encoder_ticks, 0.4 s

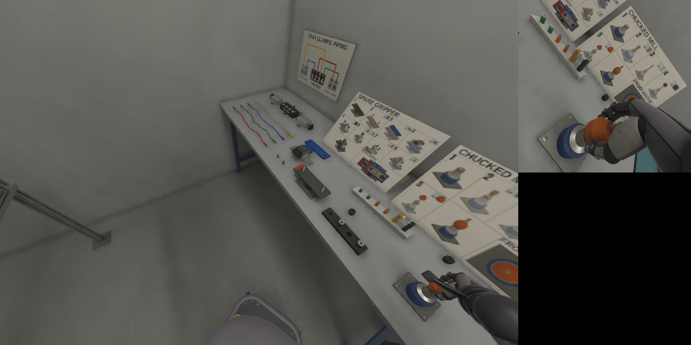R joints 140 95 26 126 -136 -65 71, 432 -333 105, 0 1 -100, 90 -44 0, 36, tips 13 15 104, 21 63 105, 4 64 105, -9 36 47. Torso joints 786. Base. Camera 119 39 656, 56 35 -75, 53 -85 0
3641,3127,2346,3477,498,1314,2851,36,13,15,104,21,63,105,4,64,105,-9,36,47,786,0,0,2048

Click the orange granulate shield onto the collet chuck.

3645,3126,2352,3477,505,1307,2846,44,14,10,104,21,68,105,4,69,105,-9,36,47,787,0,0,2048
